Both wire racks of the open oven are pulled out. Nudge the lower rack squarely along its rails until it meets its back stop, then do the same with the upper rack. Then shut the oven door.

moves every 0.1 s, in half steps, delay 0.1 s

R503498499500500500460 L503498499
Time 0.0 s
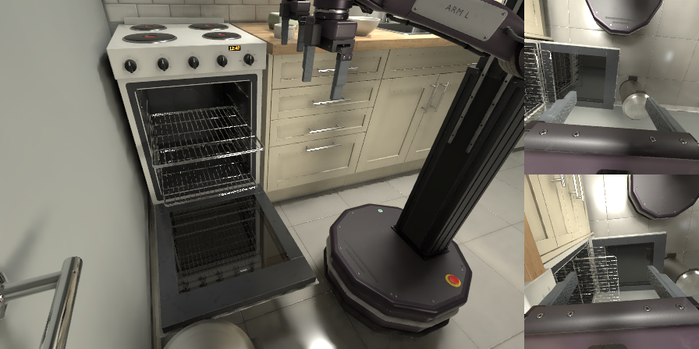C535 R524538489500600500534500406110e575449536 L530541391500600500534500406110e612514364

R492500499498500506460 L503502497
R473502497493500514460 L502508494
R455504495488498521460e529530508 L503514491499500502500
R443506495486498529460e534538506 L502516488
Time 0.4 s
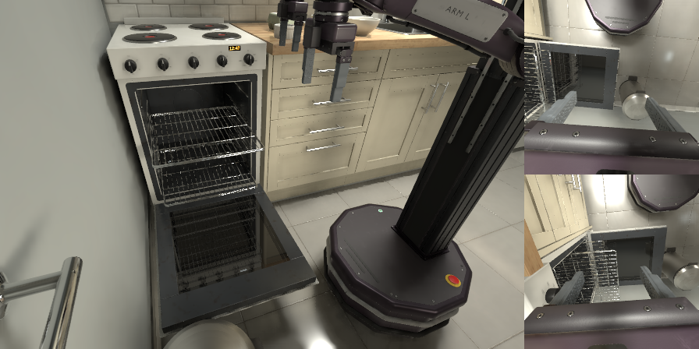C535 R518539488491599495535498406074e579452537 L530543390500600500534500406110e613514364

R436506494482498532460 L503520484
R436502494482498532460 L502524482501500503500
R435498492484498533460 L503528480
R438496491484498533460 L503530480499500504500
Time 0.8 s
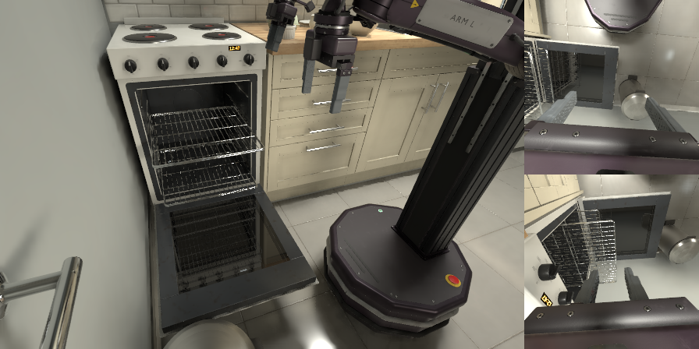C535 R503540487468593482537495407026e587460538 L530549387499600500534501406110e616515363

R439492491484498534500e528524499 L504530478
R444490491484498534500 L502530477499498502500
R448488492484498533500 L502528475
R452486492482500532500 L505526474499500502500
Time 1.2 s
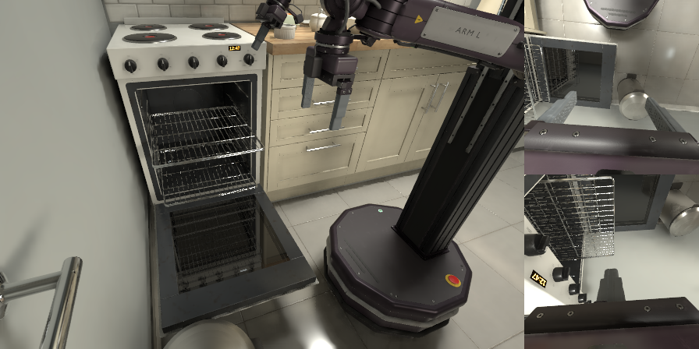C535 R490539485447580471540493409000e593466538 L530556382497600499535500406110e619516362

R458486494482500534500 L504522472
R463490497484500534500 L505520468499500502500
R463492502485502535500e517530489 L506516466
R461494503485504535500 L506512464499498502500
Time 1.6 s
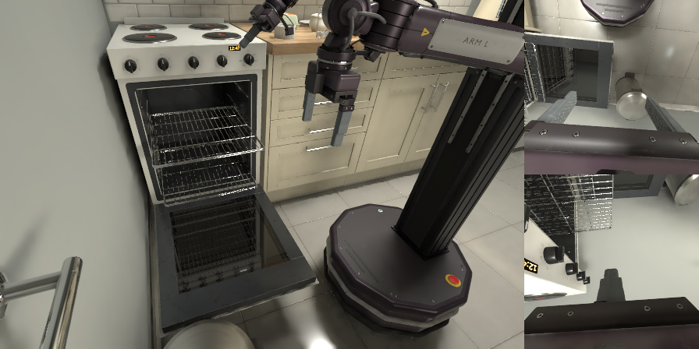C535 R480537485429560463541493409000e598473536 L531560375496600499535500406110e622517361

R455506495485510531500 L506508464
R448524479486518527500 L507506462
R449544463491524518500 L507506462498500499500
R456562450497530509500 L507504462
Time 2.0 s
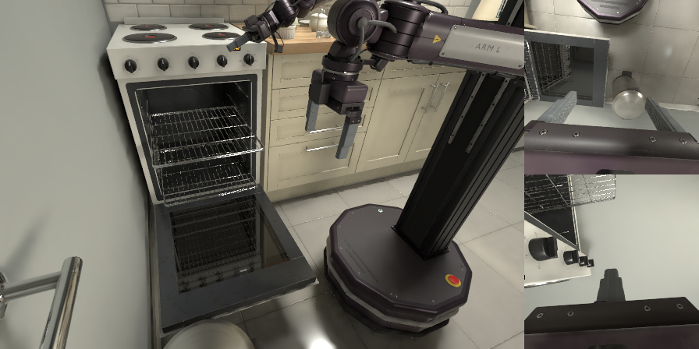C535 R469543481415542468531491405000e596488527 L532562367496600498536500407110e624517359

R461566448499534504500 L510502461
R465560449500536500500 L510502461498498499500
R469550455503536499500 L509502463
R472542458503536499500 L509500463
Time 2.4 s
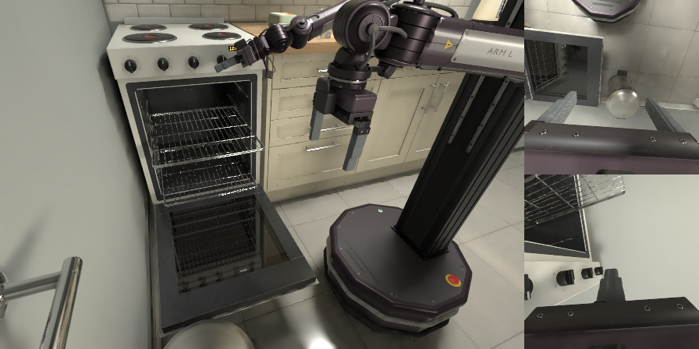C535 R460556471409541491506492400000e590506508 L533563359496600497536499407110e625518358

R479534458503536497500 L511500464498500499500
R486524457503536497500 L511500464
R493514453504536495500 L511502464
R501506449504538495500 L510502465498498499500
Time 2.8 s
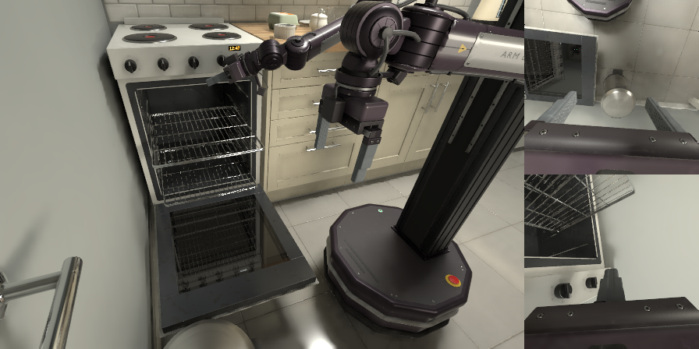C535 R456562462411543517479495402000e583514487 L535563351497600496536498407110e627518356

R510496446504538495500 L511500470e504502501
R517486445505536493500 L509498474
R519482452504532495500 L507500479
R518484460503526497500 L505500485
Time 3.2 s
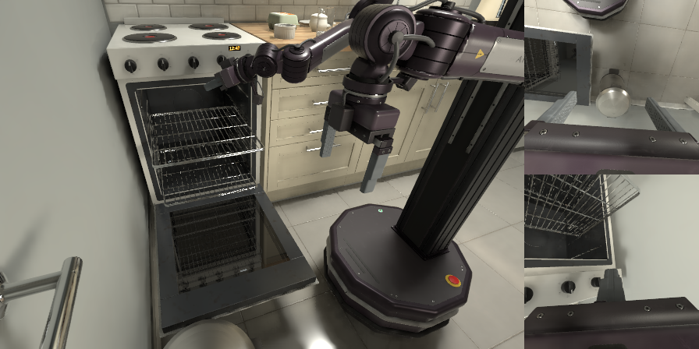C535 R458561450420546540454498411000e575514465 L537563345497600496537497407110e628518356

R513490475503516497500 L505500491
R505494491501508498500 L503498497
hold
hold
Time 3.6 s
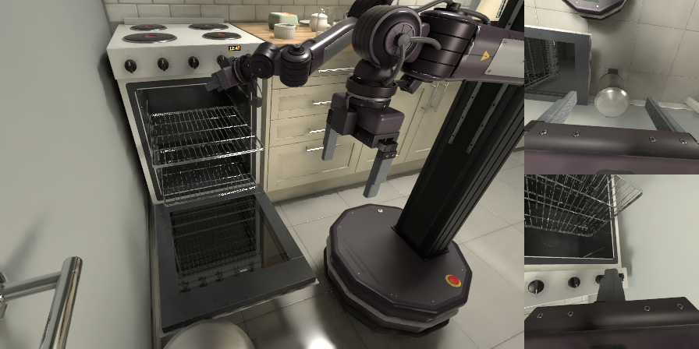C535 R460560447425546547448500415000e572513458 L537564344497600496537497407110e628518356

hold
hold
R503496499
R504496499
L504496501
